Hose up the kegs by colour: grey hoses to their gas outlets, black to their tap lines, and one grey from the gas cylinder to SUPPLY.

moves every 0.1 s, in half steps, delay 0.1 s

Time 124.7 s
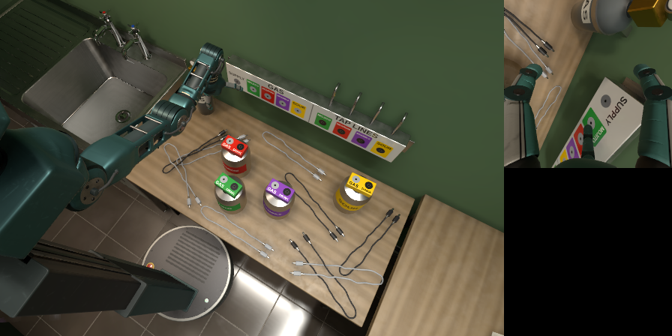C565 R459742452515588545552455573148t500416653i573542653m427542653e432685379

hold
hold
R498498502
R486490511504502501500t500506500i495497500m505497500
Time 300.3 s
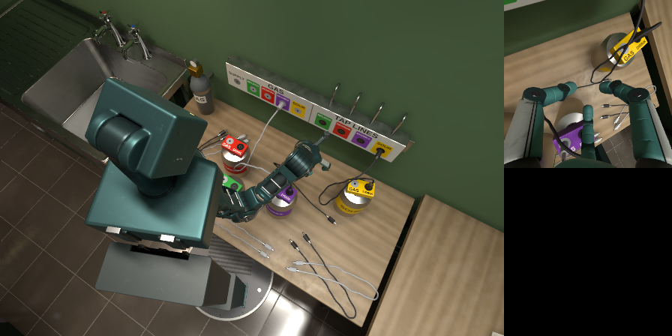C565 R550747367544590505511500401042t500471652i525514652m474515652e483740327

R501498496 B475501462
B466502448
B459502436
R498498490 B454503429
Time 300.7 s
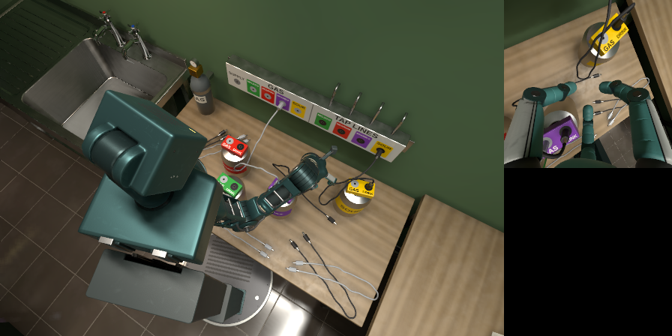C565 R555747349544590500501500400042t500471652i525514652m474515652e484740315

B450503425
R498500500 B449504423
B450503425
B454503430
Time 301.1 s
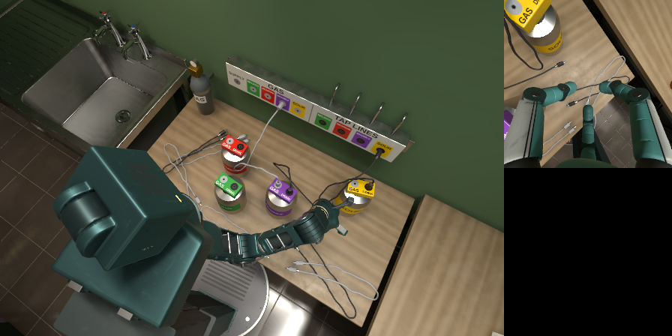C565 R559747306543590491480500402042t500471652i525514652m474515652e482740289

B460503439
B467502449
B476501464
R502500508498500500500 B485501480
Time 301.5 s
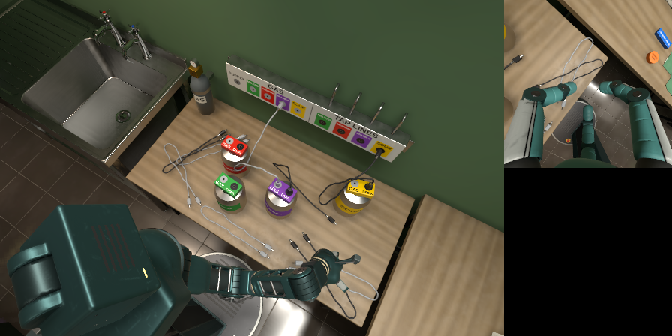C565 R555747269541590484462501407042t500471652i525514652m474515652e477740267

B497501489
R504502507 B509500486
B522500469
B533499449
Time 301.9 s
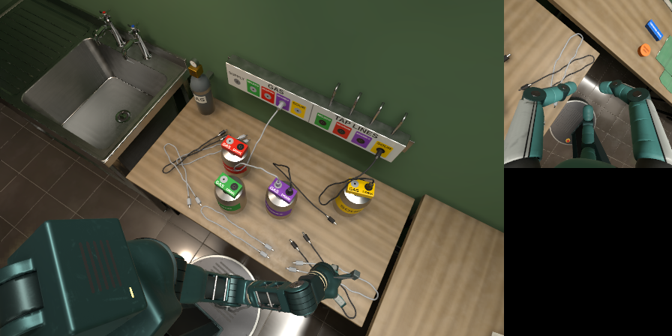C565 R554747262540590482458500409042t500471652i525514652m474515652e476740263

R504502501 B541498435
B545497429
B545497430
B542498437
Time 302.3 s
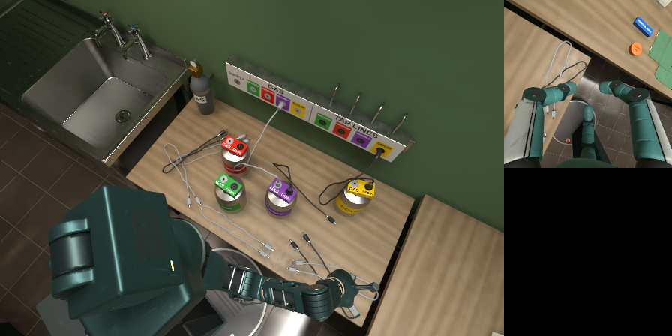C565 R565747254537590475444500417042t500471652i525514652m474515652e488740267

B534498448
B522499465
R496498499 B510500484
R494498499
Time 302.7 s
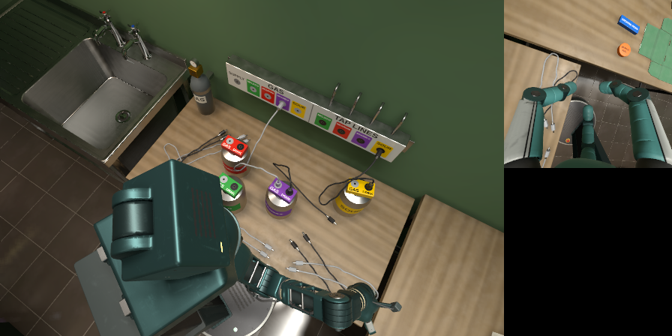C565 R575747244532590470432499427042t500471652i525514652m474515652e500740269

hold
hold
R502500502
hold
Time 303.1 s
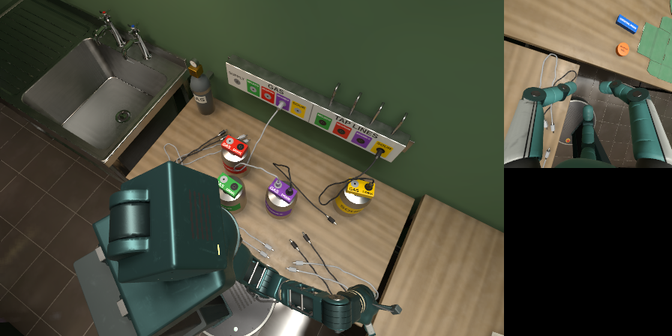C565 R573747244532590470432500427042t500471652i525514652m474515652e500740269

hold
hold
hold
hold
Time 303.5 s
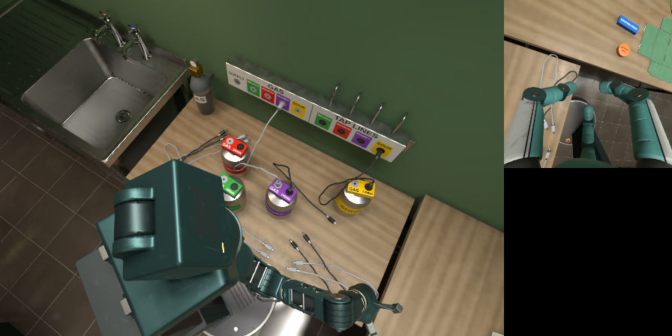C565 R574747244532590470432500427042t500471652i525514652m474515652e500740269

hold
R502506512492488500500
R501514522481474498500
R499522535469460496500
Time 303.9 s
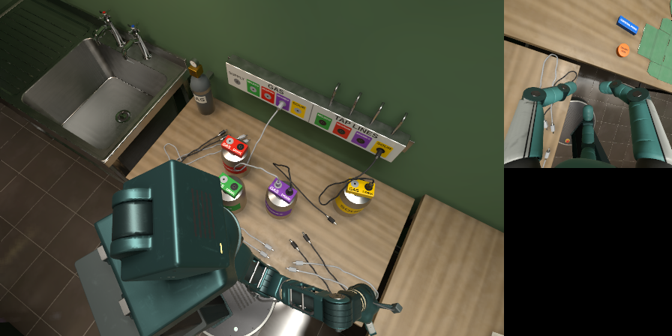C565 R574747245533589469434498425042t500471652i525514652m474515652e499740270

R499528545460448496500
R500532551456440495500
R501534553454438495500
R500534551454436495500
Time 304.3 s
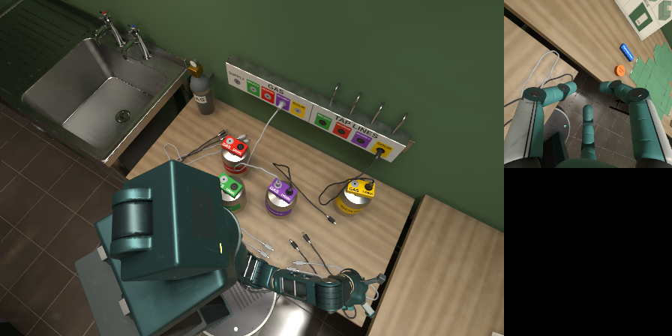C565 R575753253548579461462478410042t500471652i525514652m474515652e491744276

R500534551454436495500
R500534551454434495500
R500532551452434496500
R502532551454436495500
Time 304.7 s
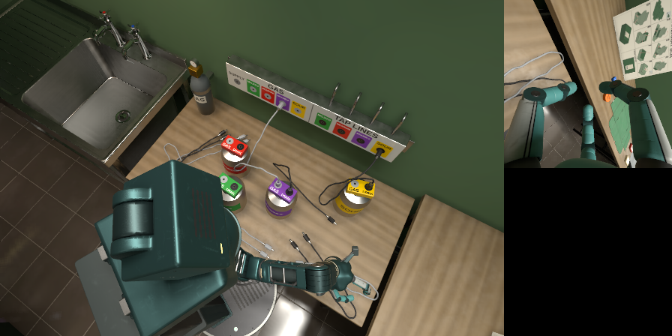C565 R575760265571562465507445417042t500471652i525514652m474515652e477745281

R500532551454436495500
R500532549454434495500
R500532549454434495500
R502532549454434495500
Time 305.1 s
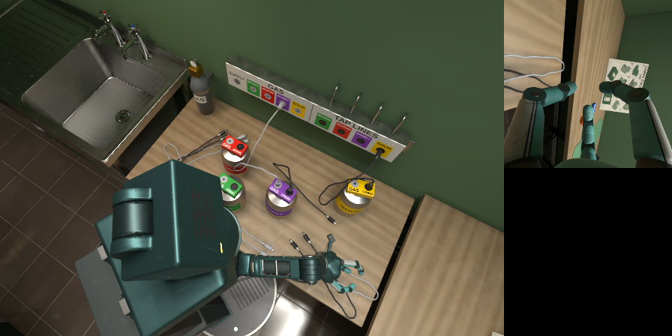C565 R576765274584551480533424444042t500471652i525514652m474515652e472746282

R502532549454436495500
R502530549454436495500
R502530549454434495500
R502530549454434497500
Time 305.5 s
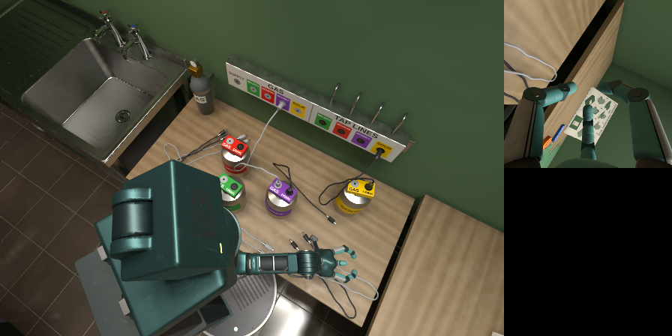C565 R576772285589545505545411491042t500471652i525514652m474515652e468745282

R502528549454434497500
R501528547454434495500
R503528546454434495500
R504528548454434495500
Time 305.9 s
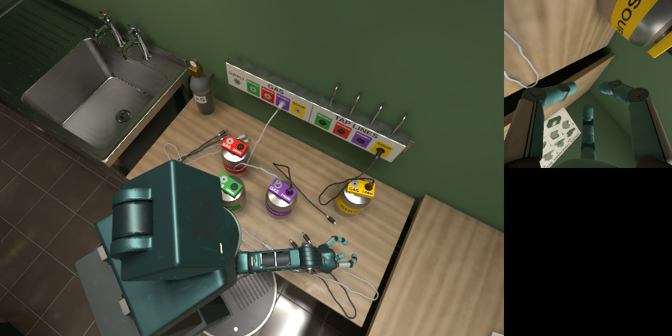C565 R576778296582548530535415539042t500471652i525514652m474515652e470746282

R502528549456436497500
R501528547456436497500
R503526546454434495500
R504526548454434495500
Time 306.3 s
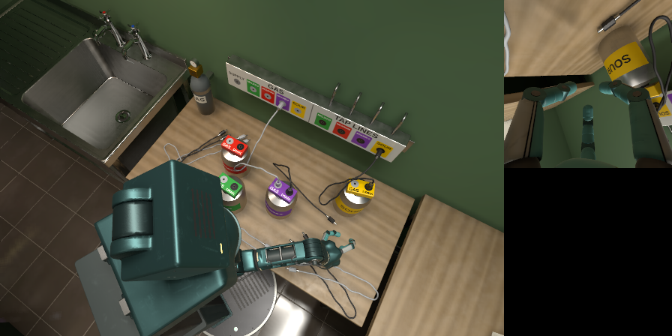C565 R576784306565559548506433574042t500471652i525514652m474515652e475746282

R504526548456434497500
R504526548456434497500
R501526547454434497500
R502526549454434497500
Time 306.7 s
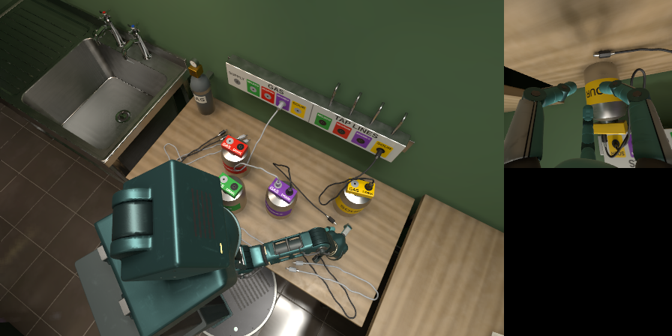C565 R576791317540575552460463584042t500471652i525514652m474515652e484745285

R502526549456434497500
R502524549458436496500
R499524547458438496500
R501522545460442496500
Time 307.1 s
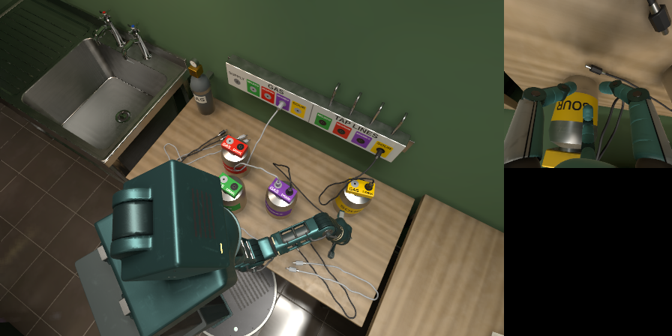C565 R576796326522588542428485568042t500471652i525514652m474515652e489744289

R500520539465446497500
R500516531471458498500
R499512523479470498500
R499508515487480499500
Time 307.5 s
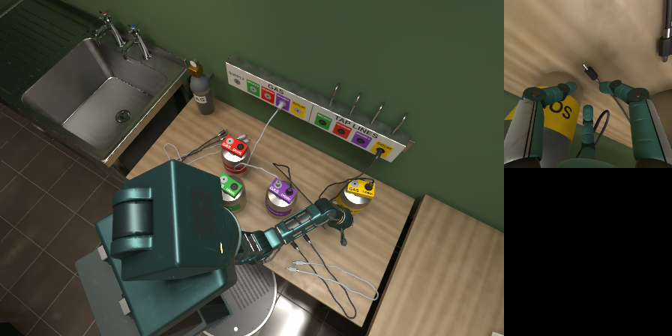C565 R576800333511596524407501538042t500471652i525514652m474515652e495742294

R500502508494488499500
hold
R500500502
hold
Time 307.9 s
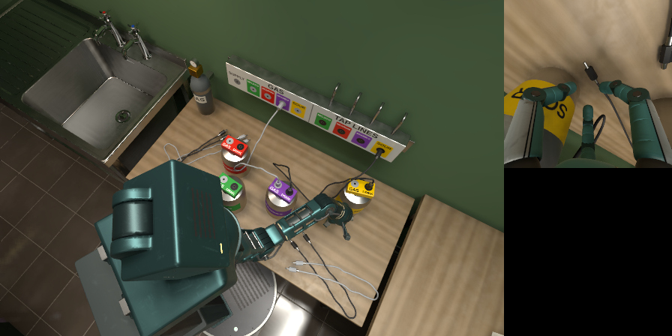C565 R576801335510598519404504528042t500471652i525514652m474515652e496741296

hold
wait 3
R503524495
R507546493
R507556494
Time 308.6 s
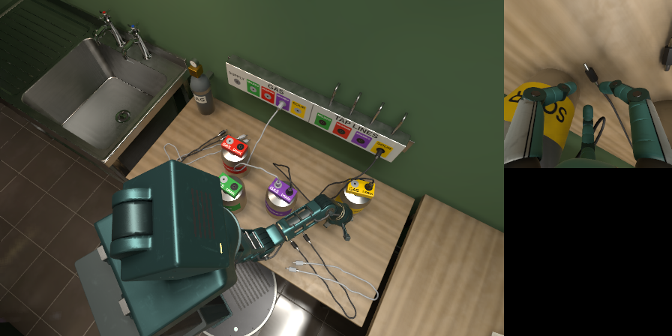C565 R576805335510598519404504528042t500471652i525514652m474515652e497741296

R508550498
R507544503
R505538505
R503522504
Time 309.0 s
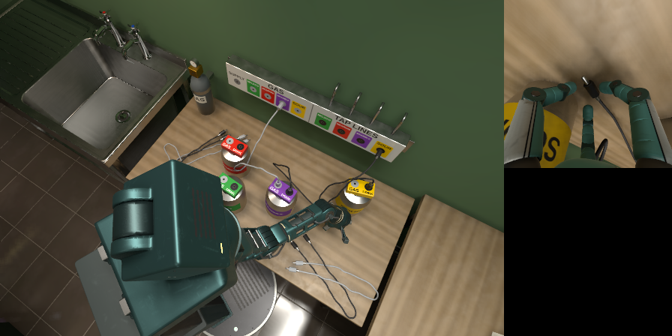C565 R578815335509598519404504528042t500471652i525514652m474515652e500740297

hold
hold
Rt500502500i498499500m502499500
Rt500504500i496498500m504498500
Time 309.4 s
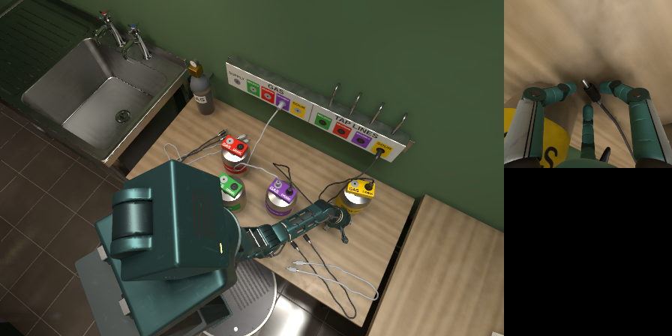C565 R578816335510598519404504528042t500471652i525514652m474515652e501739298

Rt500504500m504498500
Rt500504500i496498500m504498500
Rt500504500i496498500m504498500
Rt500504500i496498500m504498500
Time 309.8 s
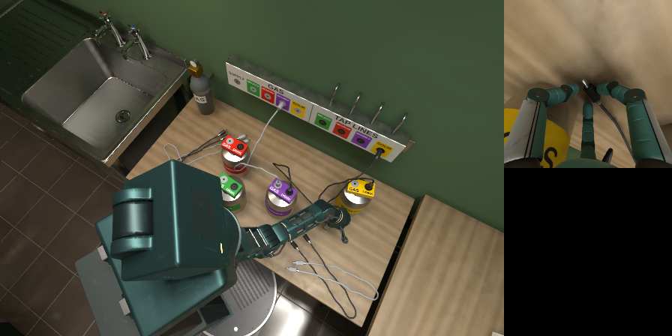C565 R578816335510598519404504528032t500476652i521512652m479512652e501739298

Rt500504500i496498500m504498500
Rt500504500i496498500m504497500
Rt500504500i498499500m502499500
Rt500501500i497498499m503498499
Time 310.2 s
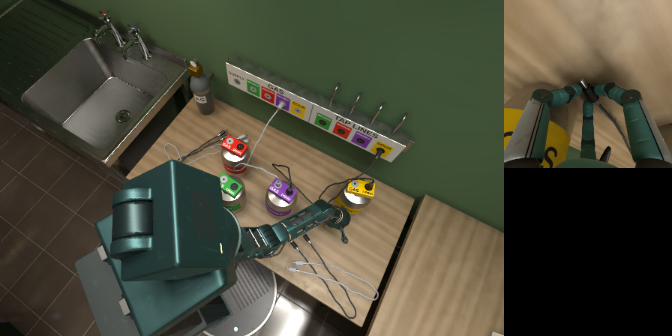C565 R578816335510598519404504528024t500480653i518510653m482510653e501739298

Rt500506497i491495495m509495495
Rt500510495i485491492m515491492
Rt500512494i483490490m515491491
Rt500510495m512494494
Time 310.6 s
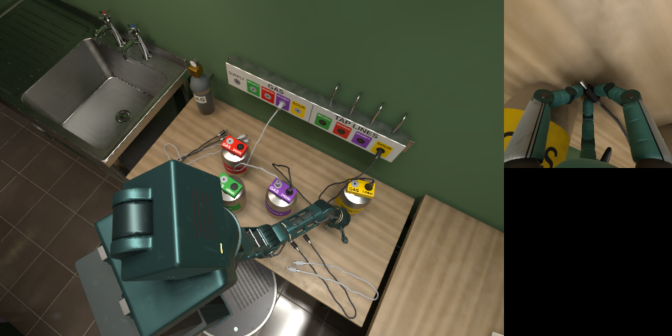C565 R578816335510598519404504528018t500483651i517510652m487508651e501739298

Rm509495495
Rt500503498i487492493m504498498
Rm504499498
Rt500503499i487492493m504499498
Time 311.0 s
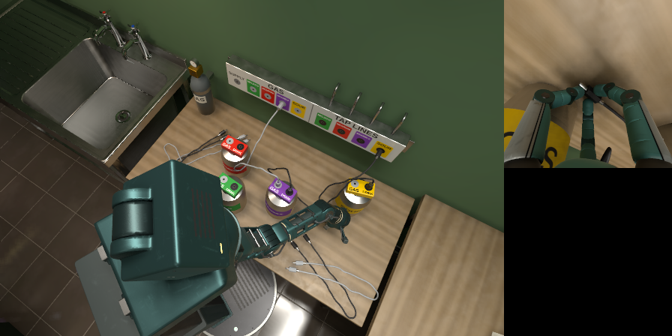C565 R578816335510598519404504528016t500484650i517510652m488507650e501739298

Ri487492493m505499498
R504496491i487492493m505499498
R513488475i487491493m505499498
R522486450i487491493m505499498
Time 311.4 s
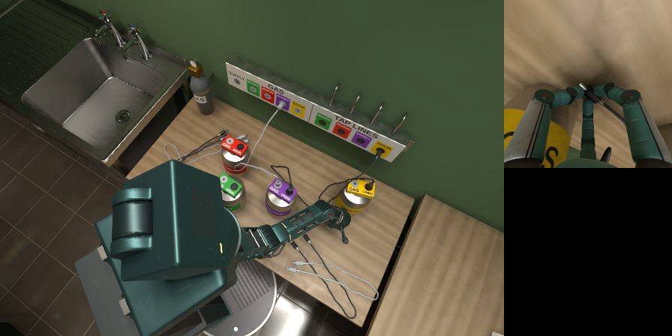C565 R578816334510598519404504528016t500484651i516509652m487507650e501739298

R533490430i487491493m505499498
R538496415i487491493m505500498
R541498412t501504498i487491493m505500498
R539498412t501504498i487491492m505500498
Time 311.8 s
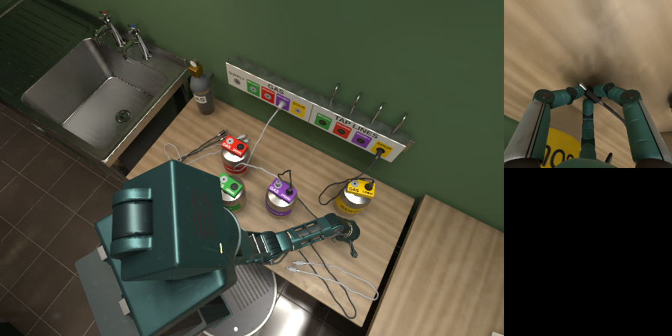C565 R585814319509598520404504528016t500484651i516509652m487507650e502740293

R538498417t501504498i487491492m505500498
R531504430t501504498i487491492m505500498
R521514451t501503499i488491493m505500499
R511516473t500502499i494496497m502500499
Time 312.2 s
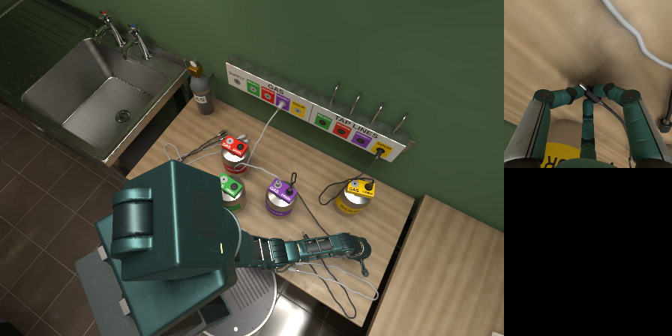C565 R592815304510598520404504528016t500484650i516509652m487507651e507738288

Rt500499500i501500500m500500499
Rm499500500
R498502500t500498500i501501500m499501500
Rt500497500i502501500m498501500
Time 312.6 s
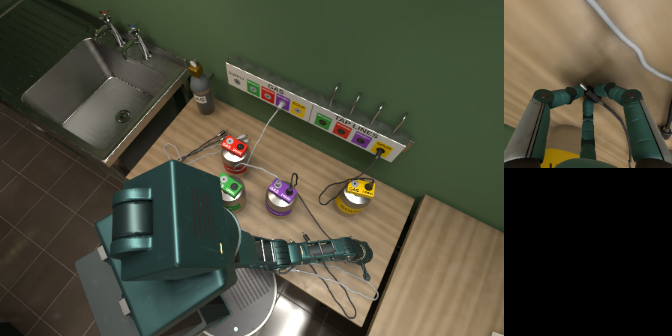C565 R593816301510598520404504528019t500483650i518510652m486508651e509737287

Rt500496500i503502500m497502500
Rt500490501i507504500m490506501
Rm490506501
Rt500493501m493504501
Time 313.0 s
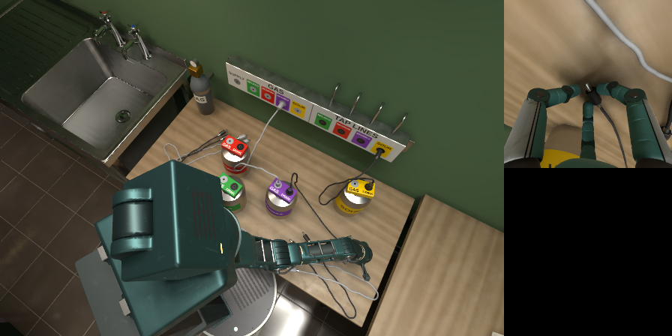C565 R593816301510598519404504528035t500474651i523513652m478513651e509737287

Rt500497501m497502501
R500494500
R500484500t500499501
R500468500
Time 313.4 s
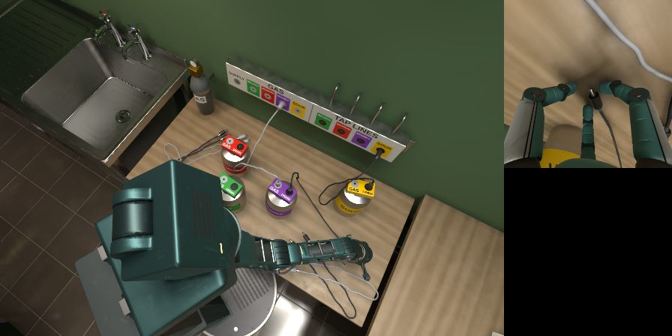C565 R593815301510598519404504528041t500471652i525514652m475514652e509738287

R500452500
R500436500
R500424500
R500438502500500500500
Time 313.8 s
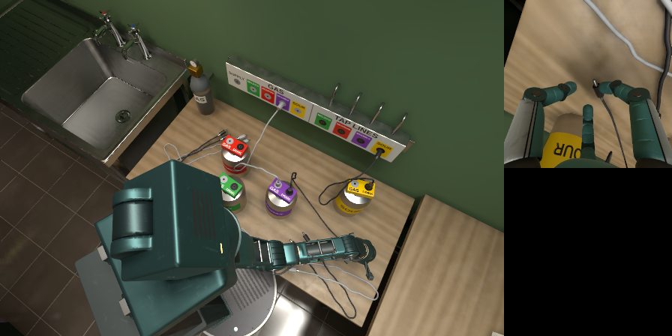C565 R593805301510598519404504528041t500471653i525514652m475514652e506739286

R500468500
hold
hold
hold
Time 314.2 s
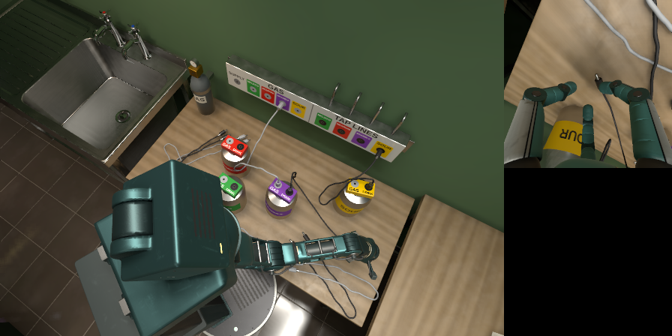C565 R593799301510598519404504528041t500471653i525514652m475514652e505739286

hold
hold
hold
hold
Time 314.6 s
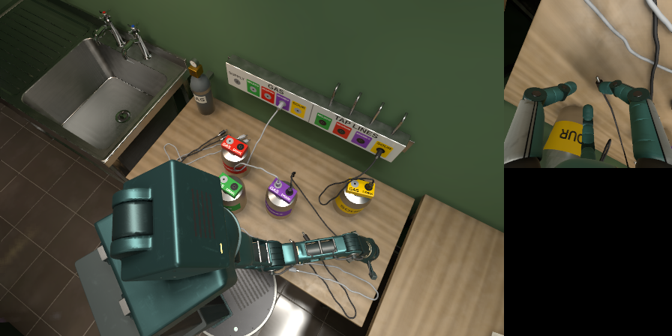C565 R593799301510598519404504528041t500471653i525514652m475514652e505739286

hold
hold
hold
hold
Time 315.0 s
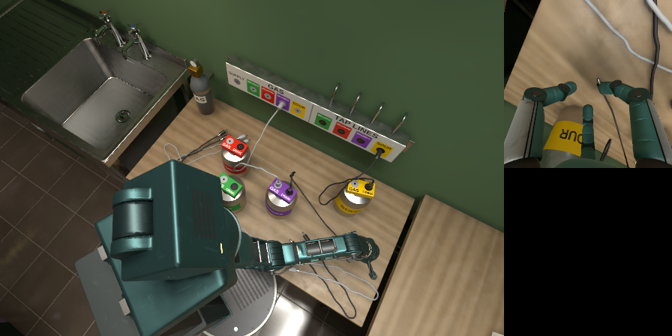C565 R593799301510598519404504528041t500471653i525514652m475514652e505739286

hold
hold
hold
hold
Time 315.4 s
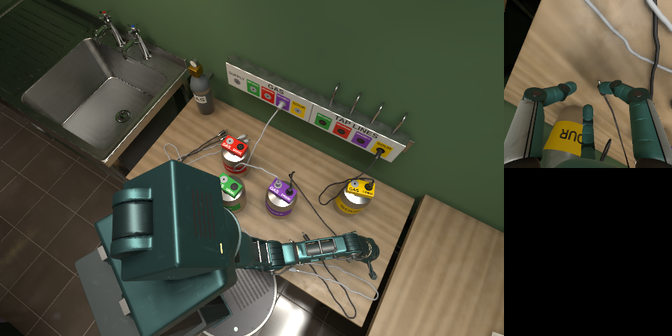C565 R593799301510598519404504528041t500471653i525514652m475514652e505739286

hold
hold
hold
hold
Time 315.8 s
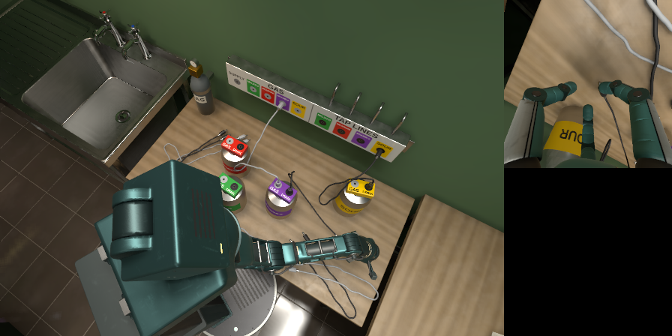C565 R593799301510598519404504528041t500471653i525514652m475514652e505739286

hold
hold
hold
R498500502508512500500t500504500i498499501m502499501
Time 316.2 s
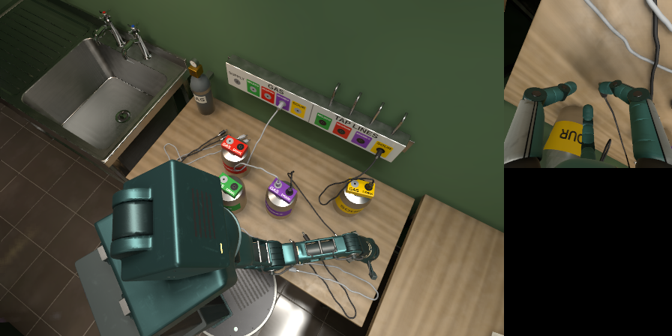C565 R593799301510598519404504528041t500471653i525514652m475514652e505739286

R496502503519526502500t500505500i497498501m504498501
R490502502529542504500t500505500i496498500m504497500
R488502502538552504500t500505500i495497500m505497500
R486502503542560506500t500503499i496498498m505497498
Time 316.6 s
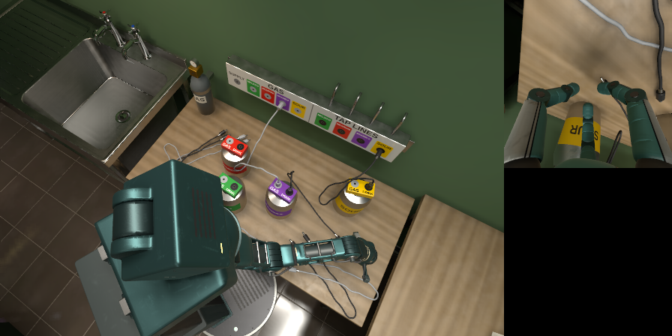C565 R592799302513594531413496548033t500476653i522513653m479512653e504740285

R487502505544564505500t500507497i491495496m510494496
R487504505546566507500t500501500i499499500m501500500
R485504507546566507500t500499501
R487504507544566507500
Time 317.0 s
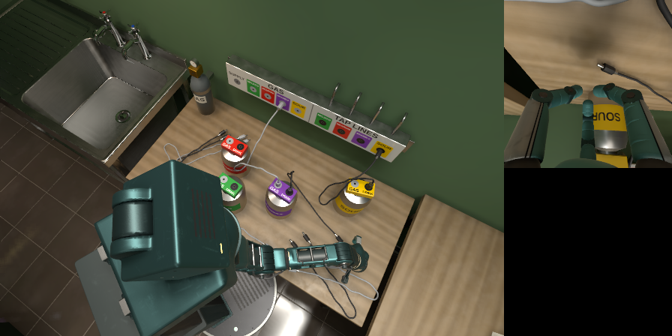C565 R589799304531580552447469579023t500480652i517510652m483510652e496742283

R486504509544566507500
R486504509544566507500
R486504509545566509500
R487502509545566509500
